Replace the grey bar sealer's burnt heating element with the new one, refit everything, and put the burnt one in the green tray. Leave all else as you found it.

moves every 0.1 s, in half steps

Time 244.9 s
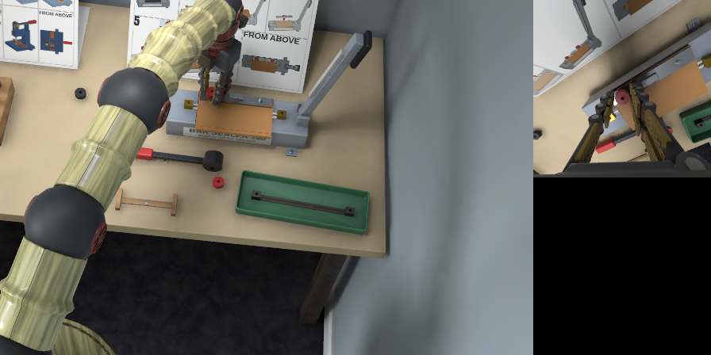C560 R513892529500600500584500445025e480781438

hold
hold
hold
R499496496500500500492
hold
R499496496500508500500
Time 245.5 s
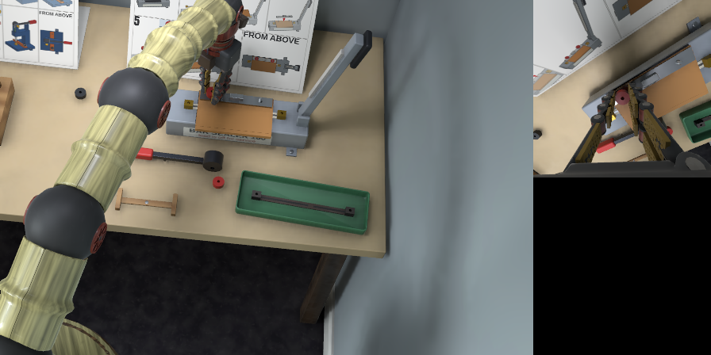C560 R513892529500600500583500445023e480781438

R499496496500548500500
R499496496500588500500
R500496497499606499500
R500496497499608499500
R499496496499610499500
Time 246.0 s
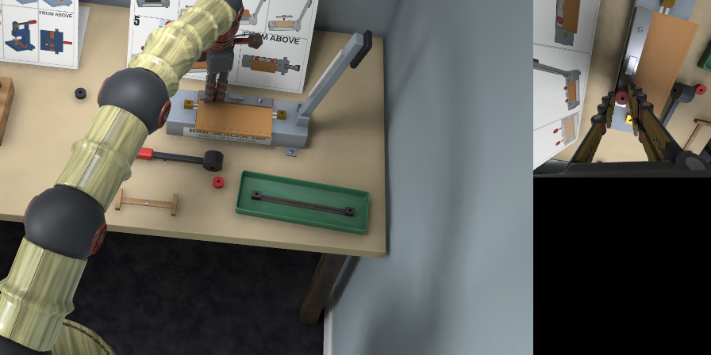C560 R513892529500600500513500401023e480781438

R499496496499610499500
R499496496499610499500
R499496496497610500500
R499496496499610501500
R499496496499610501500
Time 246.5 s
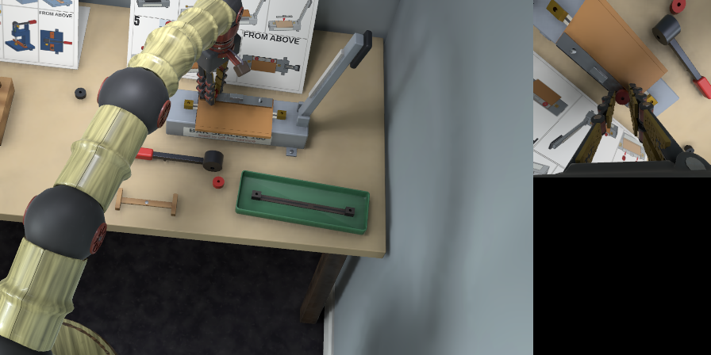C560 R513892528500600501421500439023e480780437

R499496496499610501500
R499496496499610501500
R499496496499610501500
R499496496499610501500
R499496496499610501500
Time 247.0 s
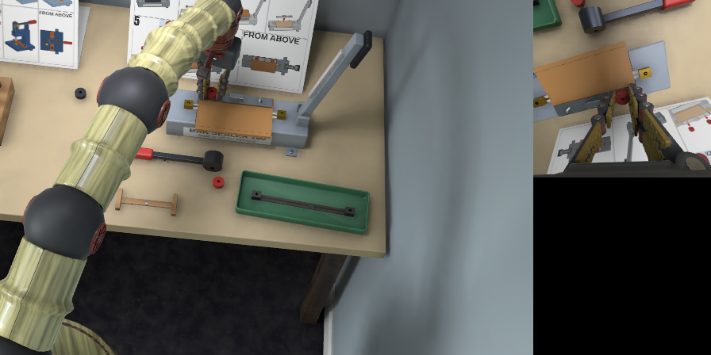C560 R513892528500600501407500538023e480780437

R499496496499610501500
R499496496499610501500
R499496496500610500500
R499496496499610499500
R499496496499610499500
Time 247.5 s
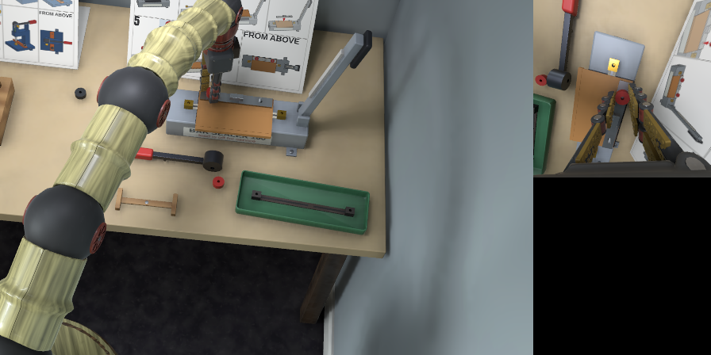C560 R513892528500600501486499599023e480780437

R499496496499610499500
R499496496497608500500
R499496496497608500500
R499496496497610500500
R499496496497610500500
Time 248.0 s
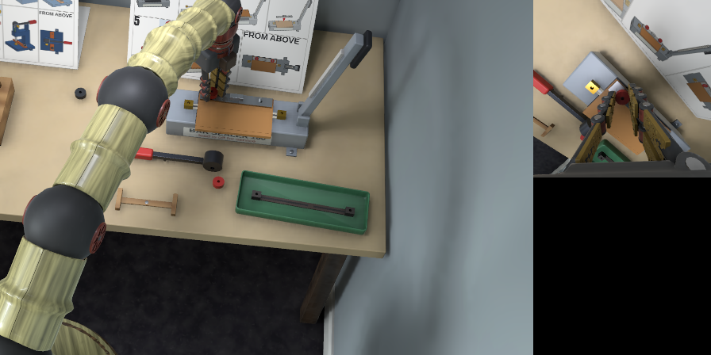C560 R513892529500600501571499570023e480780437

R499496496497610500500
R500496497499610501500
R500496497499602501500
R499496496499564501500
hold
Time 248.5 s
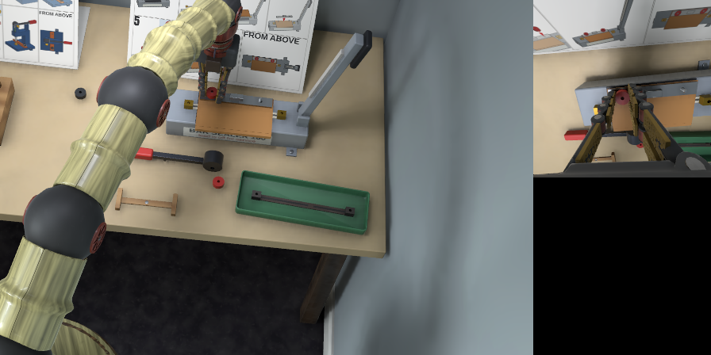C560 R513892529500600500599500487023e480780438

R499496496500504500500
hold
hold
R499496496499500501510
hold
hold
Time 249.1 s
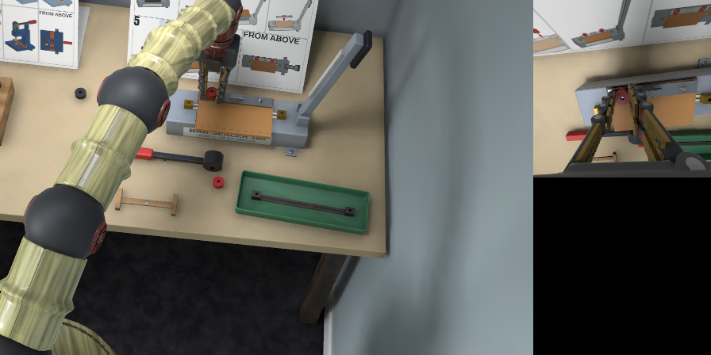C560 R513892529500600500599500486024e480780438

hold
hold
hold
R497496497501492499500
R497496497501454499500
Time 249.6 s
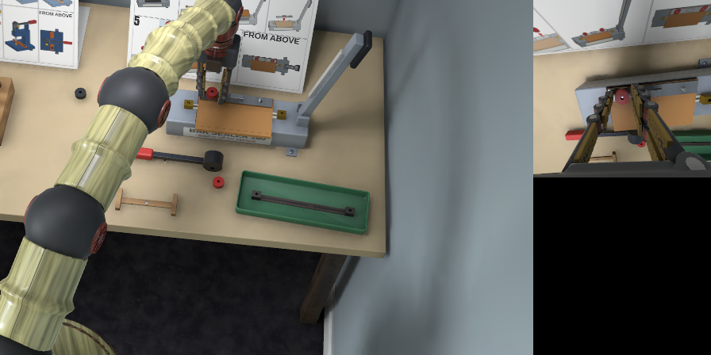C560 R513892529500600500599500489033e480780438

R499494496500412500500
R499494496501394501500
R499496496501390501500
R499496496500390500500
R500494497501390499500
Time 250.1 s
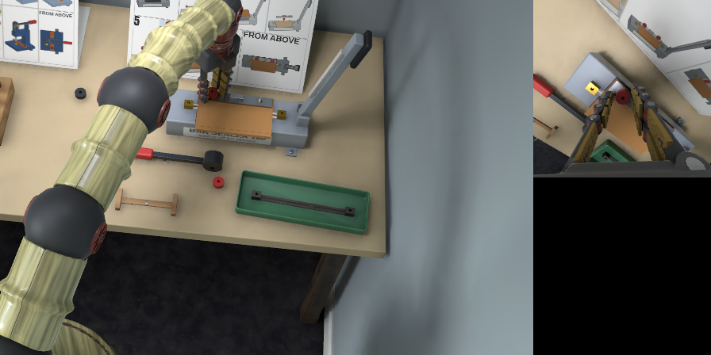C560 R513892528500600500567500574033e480780438

R500496497501390501500
R499496496500390500500
R499496496500390500500
R499496496501390501500
R501496496501392501500
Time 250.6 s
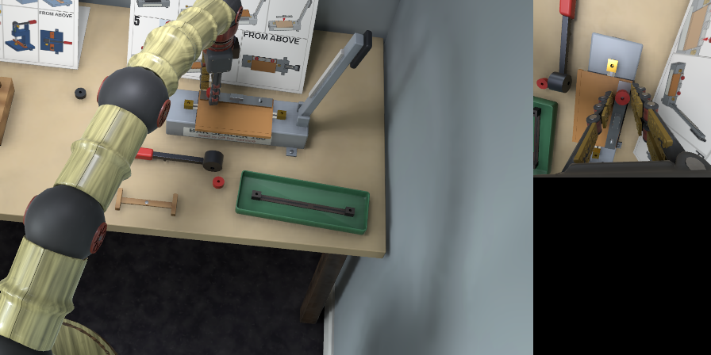C560 R513892528500600500470500595033e480780438

R501494496501392499500
R500494497501390499500
R497496497500390500500
R499496499500390500500
R499496499501390501500
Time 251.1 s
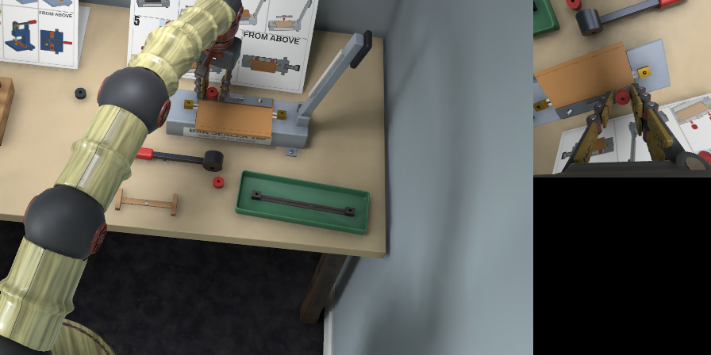C560 R513892528500600500403500522033e480780438

R500496497501390501500
R500496497501390499500
R499496499501390499500
R497496497500390500500
R497496497500392500500
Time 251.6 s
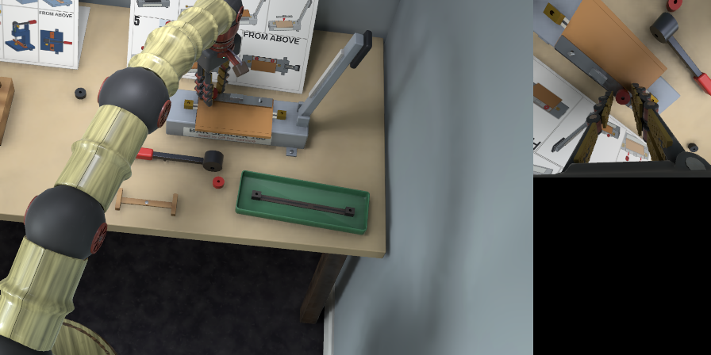C560 R514892529500600500424500435033e480781438

R497496497501392501500
R497496497501390501500
R499496496503390500500
R497494497501390499500
R497494497501390499500
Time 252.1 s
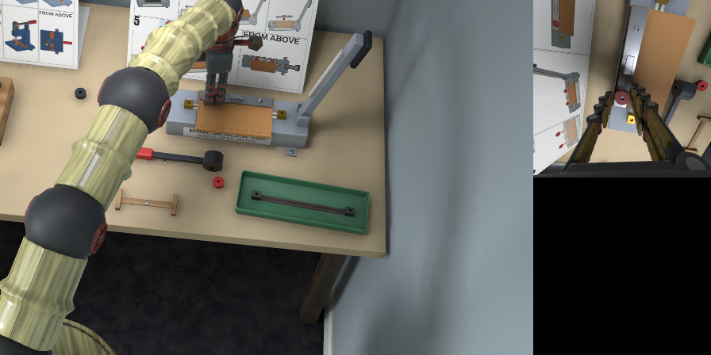C560 R513892529500600500528500404033e480780438

R497496497500390500500
R499496496500398500500
R500496497501438501500
R499496496501478501500
R499496496
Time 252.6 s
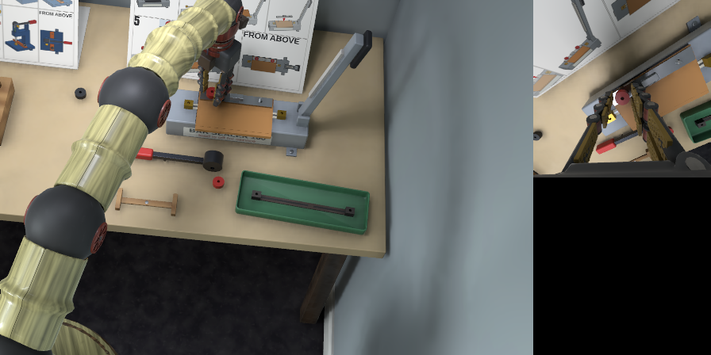C560 R513892529500600500583500445033e480781438

R497494497500500500485
hold
hold
hold
hold
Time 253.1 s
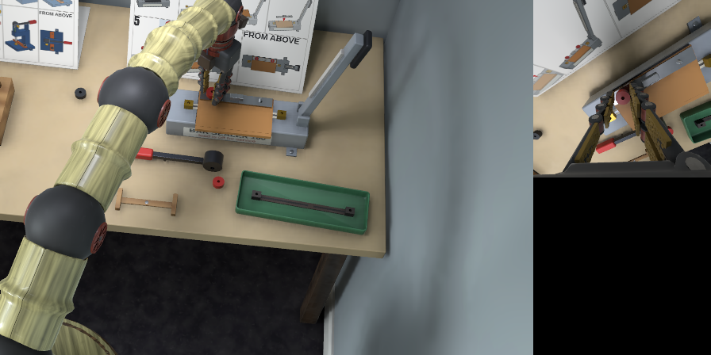C560 R513892529500600500583500445025e480781438

hold
hold
R499496496500500500491
R499496496500508500500
R500496497500546500500
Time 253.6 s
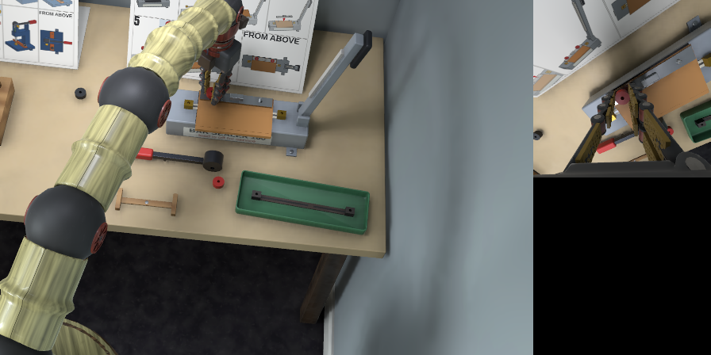C560 R513892529500600500582500443023e480781438

R500496497499584499500
R500496497499602499500
R500496497499606499500
R500496497499606499500
R500496497499604499500
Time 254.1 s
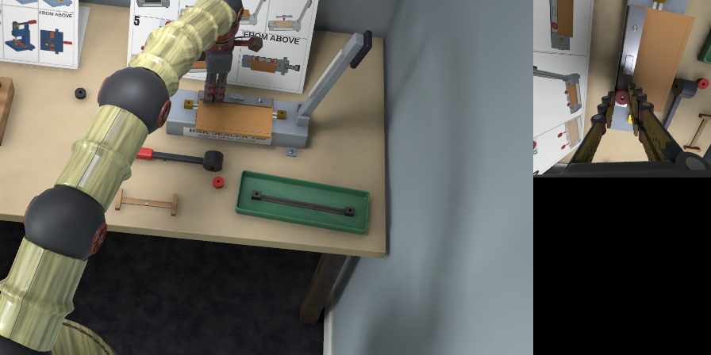C560 R513892529500600501505501400023e480780438

R500496497497604500500
R500496497497606500500
R500496497497606500500
R499496496500606500500
R499496496500606500500
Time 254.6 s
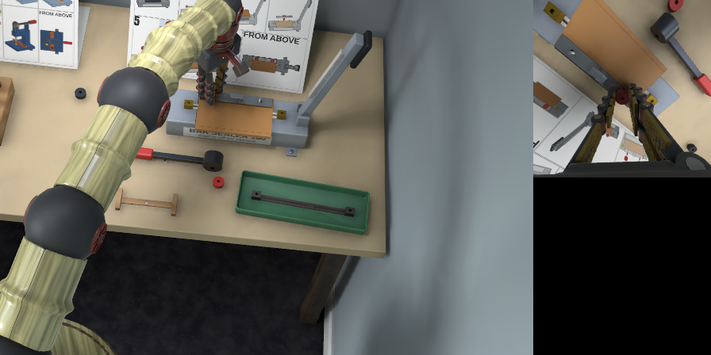C560 R513892529500600500419500441023e480780438

R499496496500606500500
R499496496500606500500
R499496496499606501500
R499496496499606501500
R499496496500606500500
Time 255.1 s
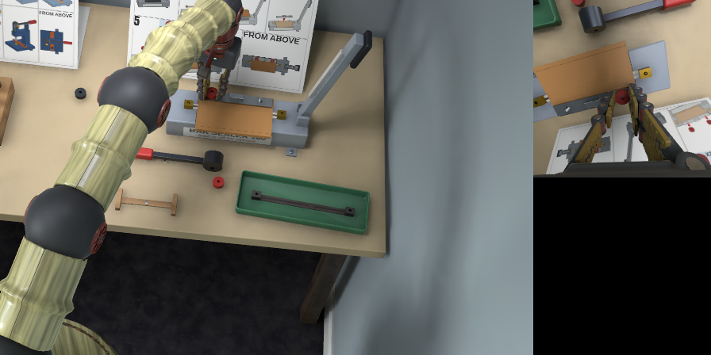C560 R513892528500600500404500528023e480780438

R499496496500604500500
R499496496500604500500
R499496496499606499500
R499496496497606500500
R499496496499606501500
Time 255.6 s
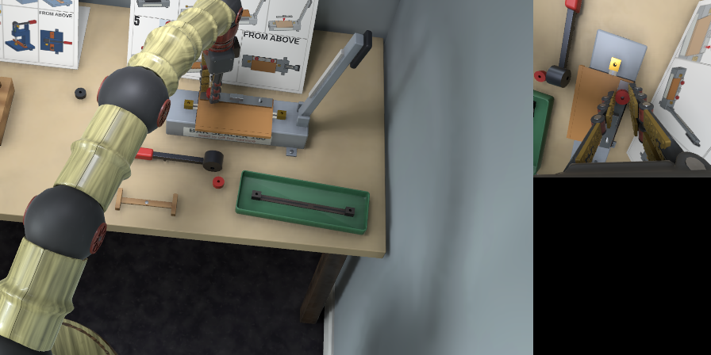C560 R513892528500600501481499598023e480780438

R499496496499606499500
R497496497499606499500
R497496497497606500500
R497496497499606501500
R497496497500598500500
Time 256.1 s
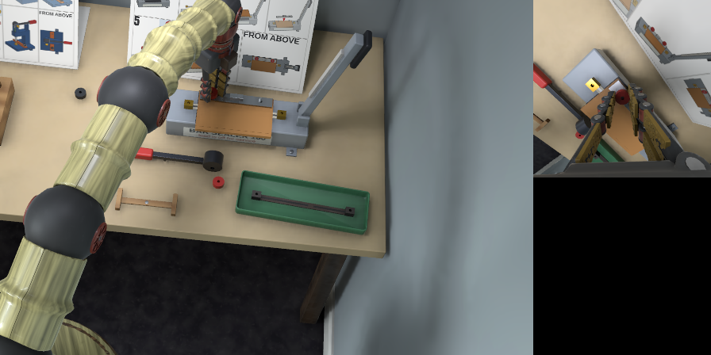C560 R513892528500600500573500569023e480780438

R499496496500560500500
R499494496500524500500
Re500532506
hold
hold
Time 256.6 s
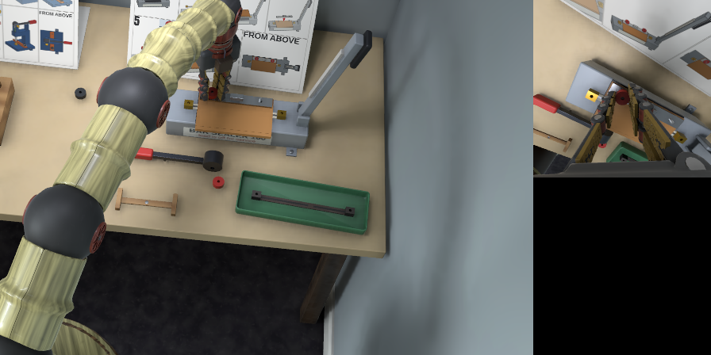C560 R513892529500600500588500547023e480780437

R499494496500500500515
hold
hold
hold
hold
hold
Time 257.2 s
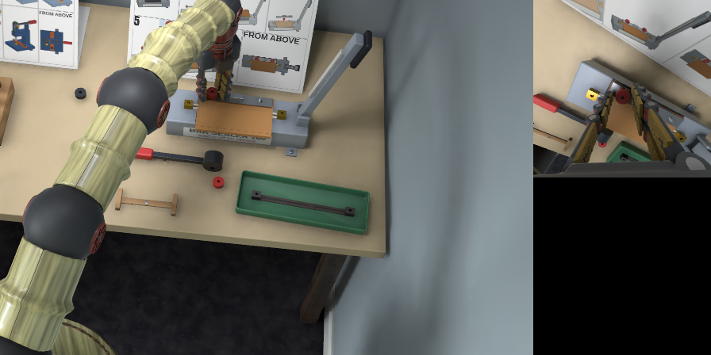C560 R513892528500600500588500547038e480780437

R499496499
hold
hold
hold
R499474493500496500500
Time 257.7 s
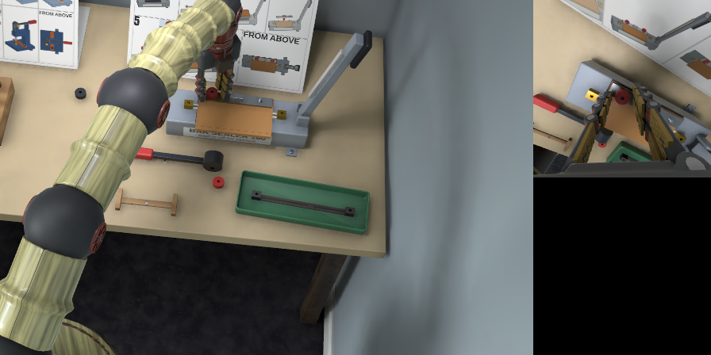C560 R513892528500600500588500548038e480781437

R500454489500486500500
R504454467500460500500
R507472442500434500500
R507488431500418500500
R507496431500410500500
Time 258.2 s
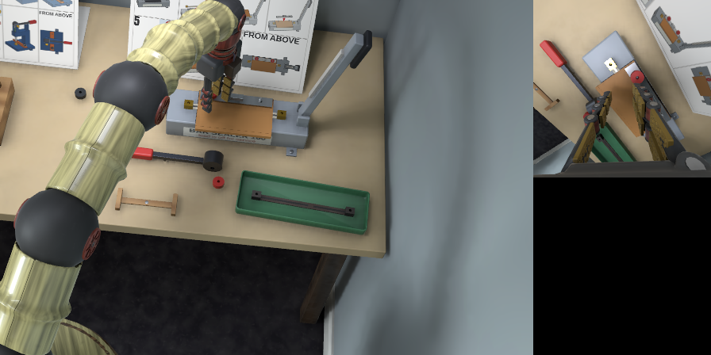C560 R515885516500600501551499586038e480767431

R507504434500406500500
R508506438499406501500
R507508439499406501500
R508508441500406500500
R507508439500406500500
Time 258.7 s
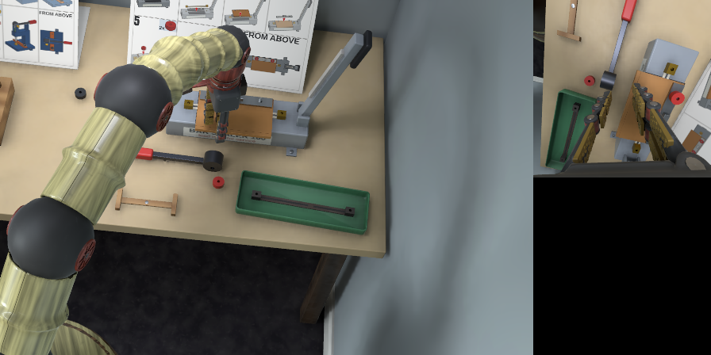C560 R517888500500600501465499594038e481758423

R505510441500406500500
R507516439500406500500
R508522441499406499500
R507532442500408500500
R505540446500414500500
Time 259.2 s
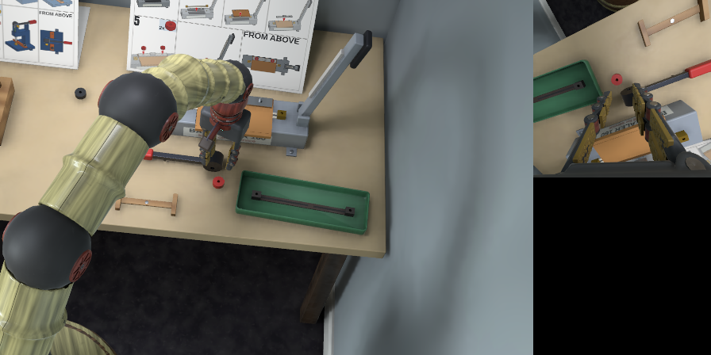C560 R519894486500600500409500540038e483755417

R504544462500434500500
R500538480501456499500
R500522492500478500500
R499504496499494499500
hold
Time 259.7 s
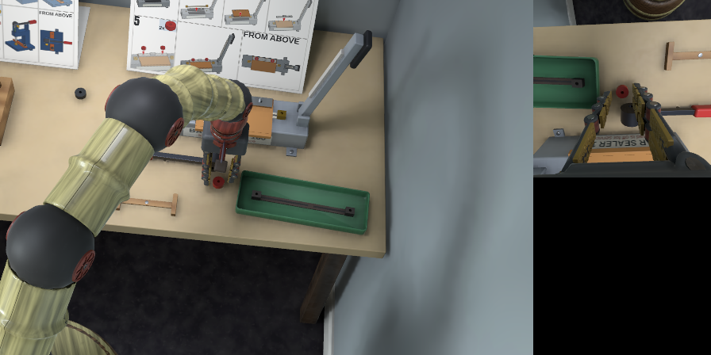C560 R520903481500600500400500505038e485758417

hold
R497508497
R499520499
R499522499
R500514500
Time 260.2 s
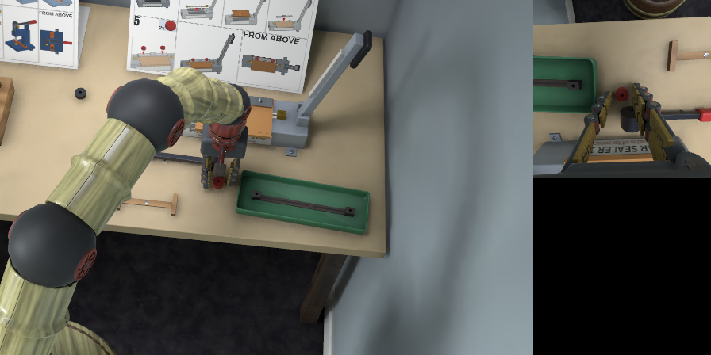C560 R520907481500600499400500505038e486761418

R500512497
R500508497
R499504499
R499502499
hold
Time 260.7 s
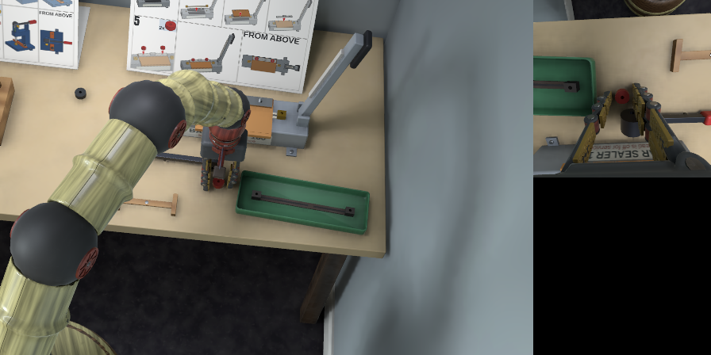C560 R520910481500600500400500505038e486763419

hold
hold
R499496496501500501480
hold
hold
R499496499
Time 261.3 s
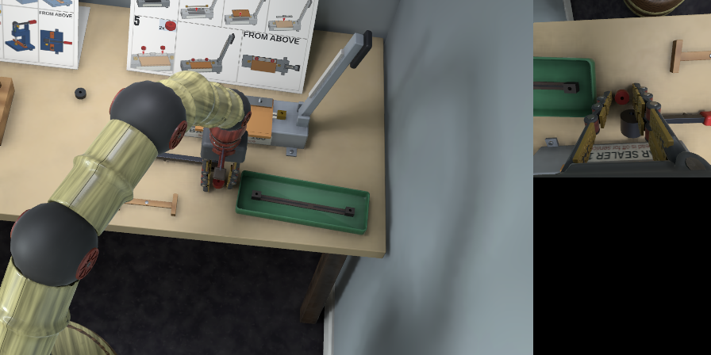C560 R520910481499600500400499505038e487763419

hold
hold
hold
hold
hold
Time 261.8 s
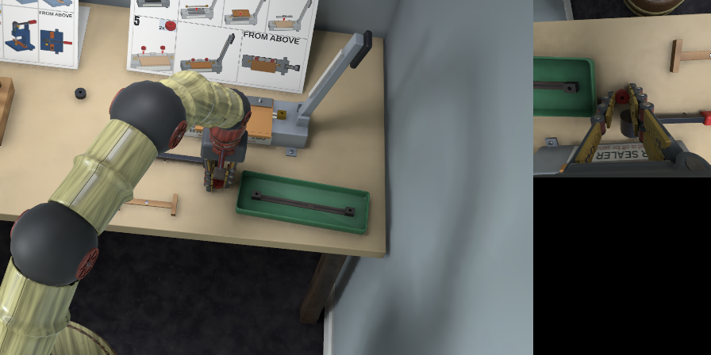C560 R520910481500600500400499505023e487763419

R500496497500500500492
hold
hold
hold
hold
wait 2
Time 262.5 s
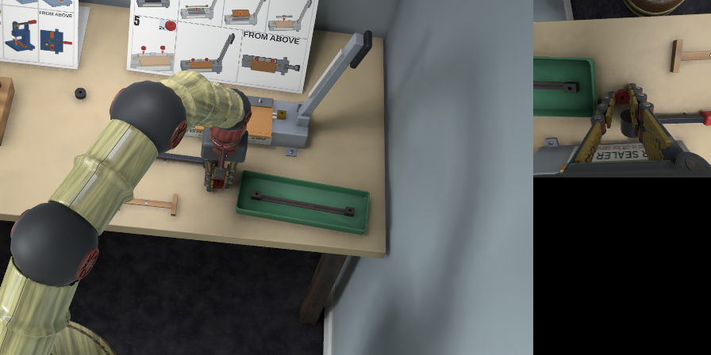C560 R520910481499600500400499505023e487763419

R499470499
R500442503
R504416510
R507408518
R519408538
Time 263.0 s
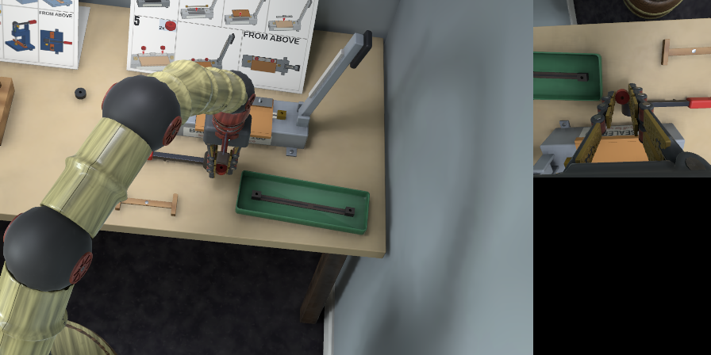C560 R521894483500600501400500505023e484754415

R527418555
R533440572
R537460585
R541480589
R543492590
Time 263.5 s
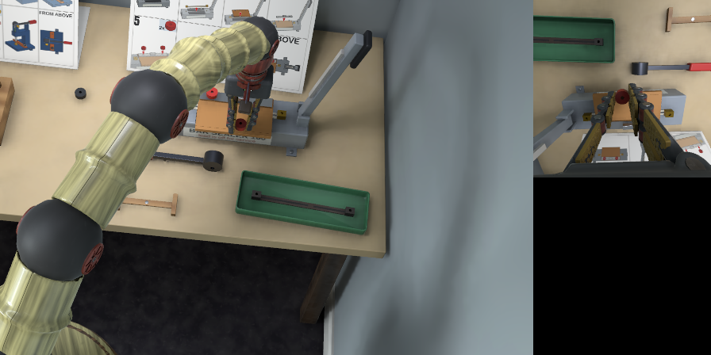C560 R530880504499600499400499506023e488761423

R540502588
R537506585
R531514571
R524522555
R514526531
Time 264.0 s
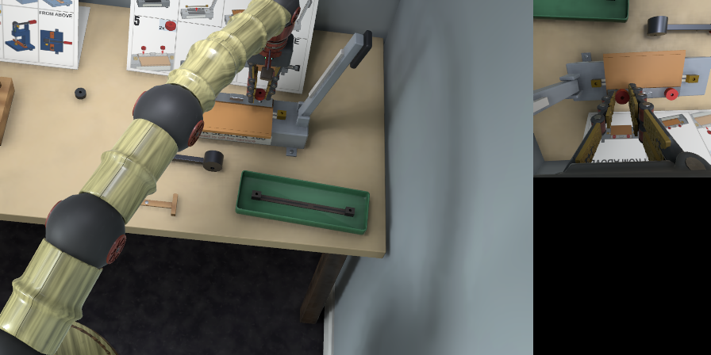C560 R540884525499600499400499506023e493788435

R506524511
R500510500
R497500494
hold
hold
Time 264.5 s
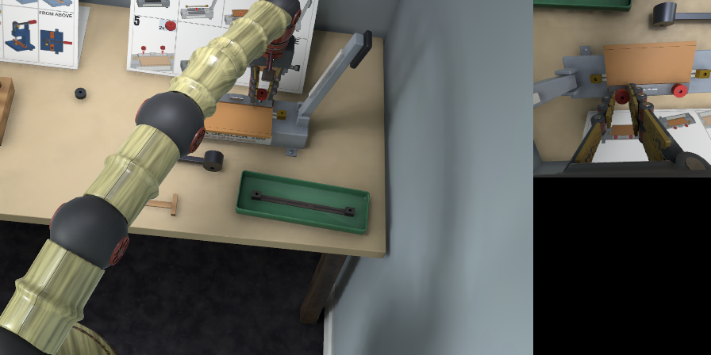C560 R541887527500600500400500506023e494793436

R500500497
R500504497
R499508496
R496508496501500499500
R496506496
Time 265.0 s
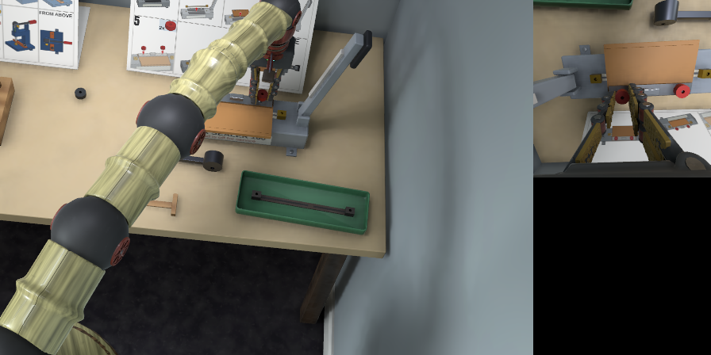C560 R541889527500600500400500506023e494794436

hold
hold
R497498494
R497492494
R497490494
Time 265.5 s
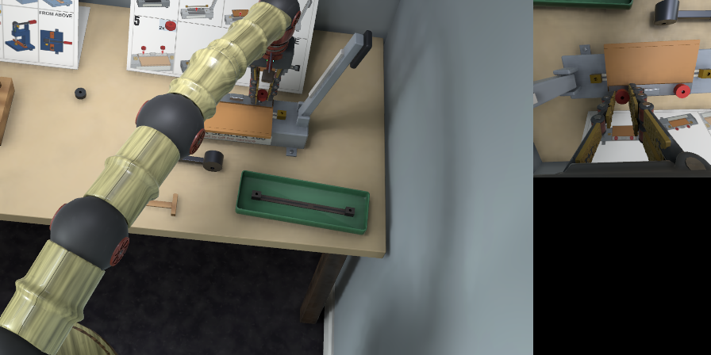C560 R541889527500600500400500506023e494794436

Re500530506
hold
hold
hold
hold
hold
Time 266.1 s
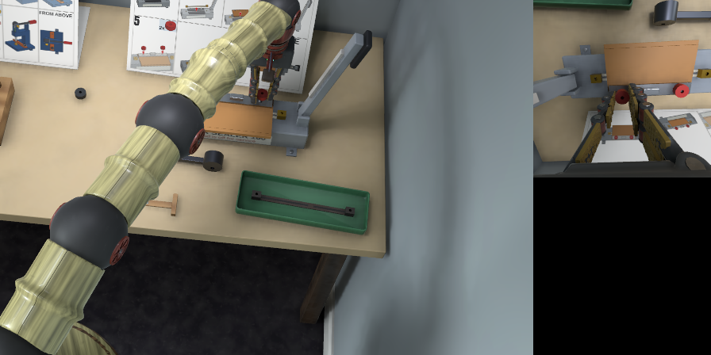C560 R541888527500600500400500506023e494794436

R497494494
hold
hold
hold
hold
R496498496
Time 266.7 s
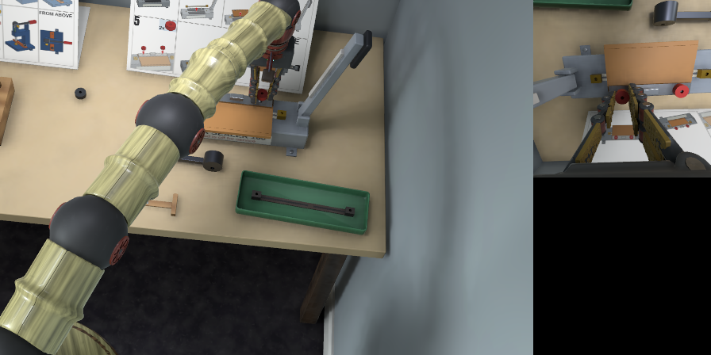C560 R541888527500600500400500506023e494794436

R496500496
R497504494
R497506494
R499504496
hold
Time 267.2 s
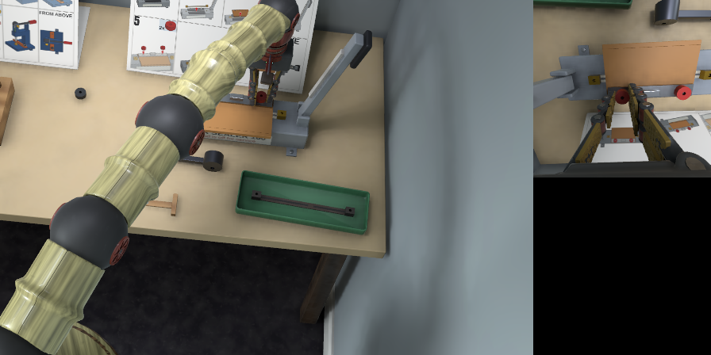C560 R541890527500600500400500506023e494795436

R499494496
hold
hold
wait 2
R499500496
R499504496
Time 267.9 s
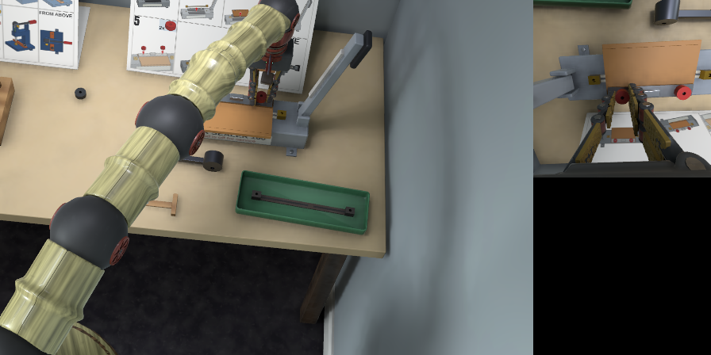C560 R541890527500600500400500506023e494795436

hold
R499500496
hold
hold
R499500496500546500500
R500500494500592500500
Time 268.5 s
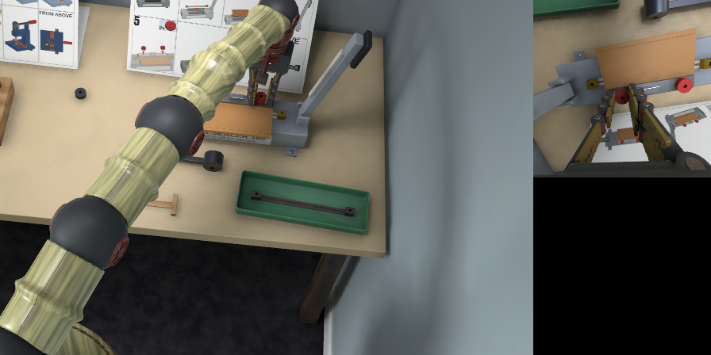C560 R541891527500600500402500519023e494796436

R500500494500610500500
R500500494499612499500
R499500493499612499500
R499500493500612500500
R499500493500612500500
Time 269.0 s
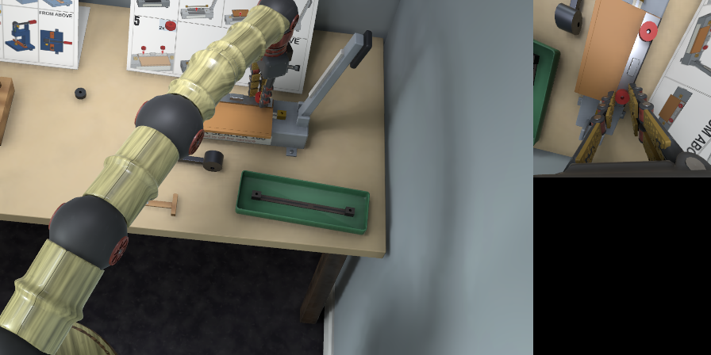C560 R541891527500600501477499597023e494795436

R499500493499612501500
R499500493499612501500
R499500493499612499500
R496500493499612499500
R496500493497612500500
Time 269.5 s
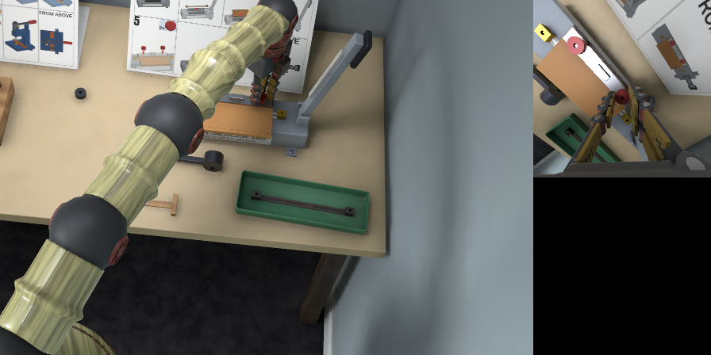C560 R541891527500600501565499576023e494794436

R496500493499610501500
R496500493499610501500
R497500494499610501500
R497500494499604501500
R497500494499566501500
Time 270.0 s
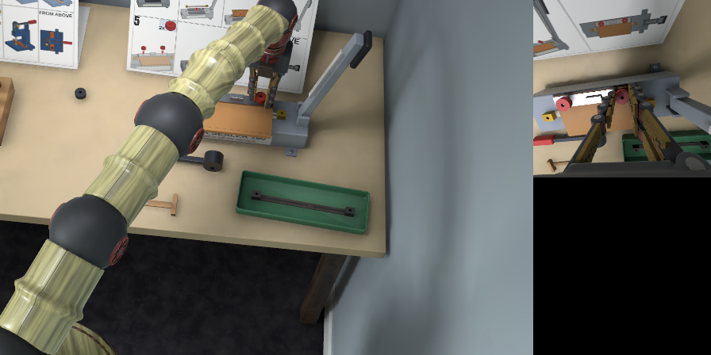C560 R541891527501600501598500478023e494794436

hold
hold
hold
R496500493499500501510
hold
hold
